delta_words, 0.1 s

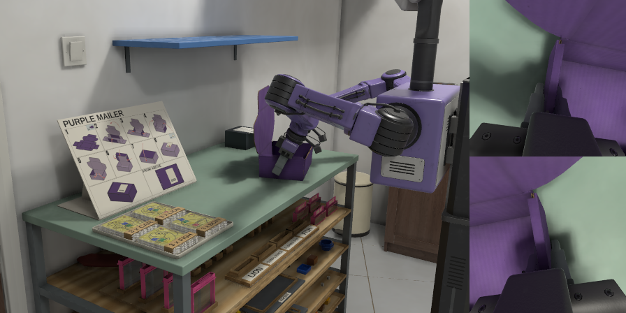R 211 513 1870, -40 91 12, 27 -1 96, 14. L 152 504 1659, -41 91 12, 27 0 96, 15. Base. Camera 536, 0 27 96, 100 0 0

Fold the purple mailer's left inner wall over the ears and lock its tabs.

R left 1 down 6 tipleft 1 close 5 L left 2 down 21 away 1 cw 1 close 5 B500500500
